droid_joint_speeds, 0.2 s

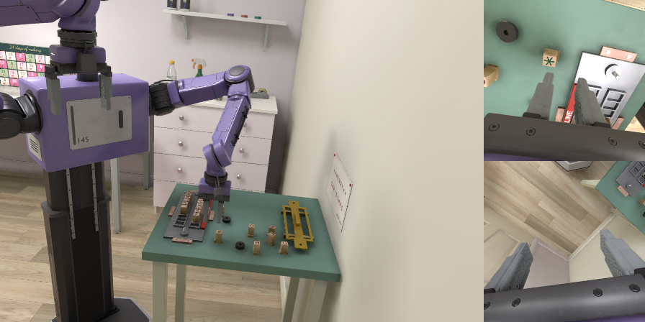R joints 158 38 59 100 98 125 -172, 392 -163 452, 0 0 -100, 0 100 0, 94. L joints 120 43 43 115 82 69 -6, 444 193 73, -1 0 -100, -73 -68 0, 31. Torso joints 832. Base. Camera 1153 -476 666, -63 68 -38, 71 70 10

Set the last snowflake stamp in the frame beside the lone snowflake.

[-0.01, -0.01, 0.00, -0.01, 0.00, 0.00, 0.00, 0.00, -0.19, -0.17, 0.05, -0.39, 0.10, -0.03, -0.16, 0.67, 0.000, 0.000, 0.000, 0.00]
